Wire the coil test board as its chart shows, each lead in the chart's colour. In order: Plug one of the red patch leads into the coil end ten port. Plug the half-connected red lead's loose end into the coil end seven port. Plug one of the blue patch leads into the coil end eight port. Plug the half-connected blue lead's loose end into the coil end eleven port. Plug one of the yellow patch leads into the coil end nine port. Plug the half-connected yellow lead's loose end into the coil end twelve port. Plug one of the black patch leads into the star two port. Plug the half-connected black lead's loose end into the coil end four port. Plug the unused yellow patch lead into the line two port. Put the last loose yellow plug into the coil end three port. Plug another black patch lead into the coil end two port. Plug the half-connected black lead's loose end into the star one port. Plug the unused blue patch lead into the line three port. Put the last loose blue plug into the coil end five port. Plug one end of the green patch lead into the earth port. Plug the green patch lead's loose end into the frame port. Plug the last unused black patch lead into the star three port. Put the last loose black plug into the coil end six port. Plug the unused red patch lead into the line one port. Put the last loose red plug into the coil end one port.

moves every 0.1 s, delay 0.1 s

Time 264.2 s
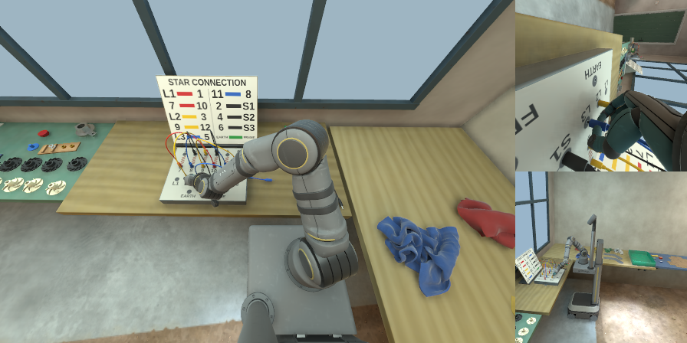C556 R438651346500570572400500500002t514526590i516545592m506537553e520560310 E500557

R503508498
R505508499
R506508501
R504507503
R503507504
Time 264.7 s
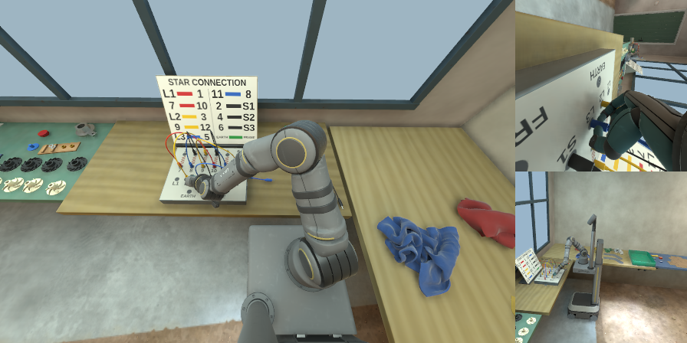C556 R439653346500569572400500500002t513527590i515546593m506537553e520561311 E500557

R502506502
R502507501
hold
hold
R502503500
R502500500
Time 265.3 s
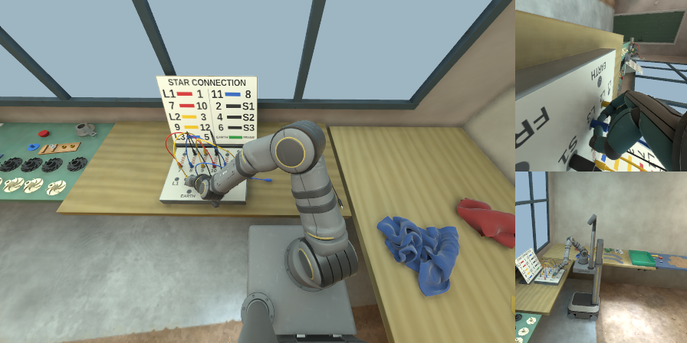C556 R438653346500569572400500500002t513527590i515546593m506537553e519562312 E500557

R502498501
R503497501
hold
R503498500t503519488
hold
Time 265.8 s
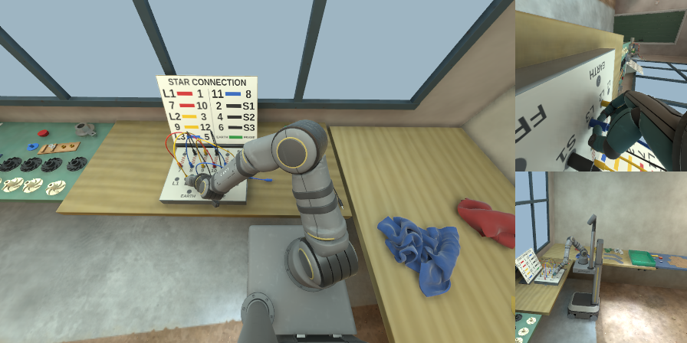C556 R439652346500570572400500500002t515527590i515545593m506537553e520561310 E500557

hold
Rt501510495i503488492
R502498499t500499500i500499500
Ri500501500
R502497499t500498500i500501500
R501497499t500498499i500501499
R501497498t500497500i500502499
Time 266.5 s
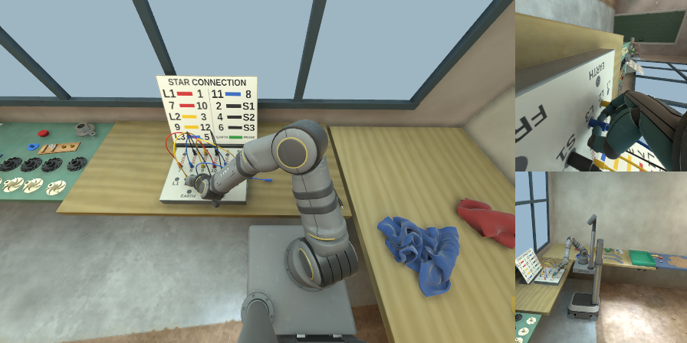C556 R439652346500570572400501500004t515526590i515548594m506537553e520561310 E500557

R501497497t500494500i499509498m500499504
R501495495t500497501i499509498m500500505
R501492492t500501500i499506498m500500505
R501489489i500501499m500500505
R505487485501499497500t500502500i500499500m500500505
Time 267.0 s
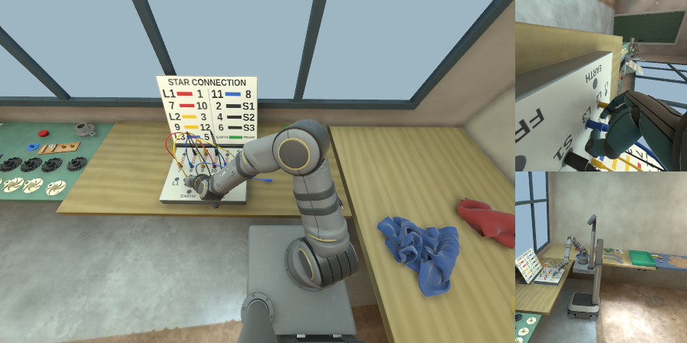C556 R439650344500570572400501500013t514521591i514557592m506537557e520559308 E500557

R510486481502498493500
R518487479503497488500
R526490478504496483500
R532493477504494479500
R535495476504492477500
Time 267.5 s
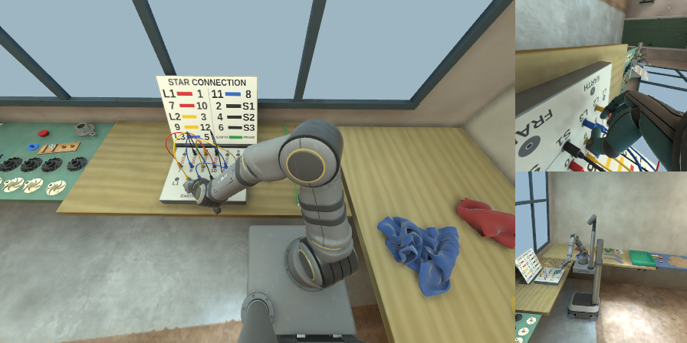C556 R444645336506567574401513497010t515523591i514556592m506537562e522552298 E500557

R536497475503491478500
R536498475501490479500
R533499476500491482500
R530499477498491484500
R527500479497492486500
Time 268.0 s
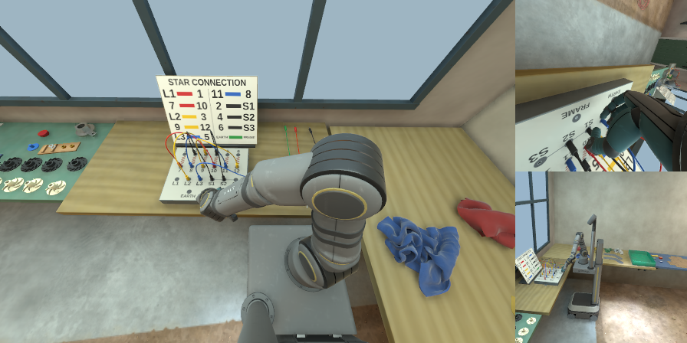C556 R460643326516559579411543485010t515523591i514556592m506537562e527545283 E500557

R524500481495493488500
R521501483495494490500
R518501485494495491500
R515502486493496492500
R514501487492497493500
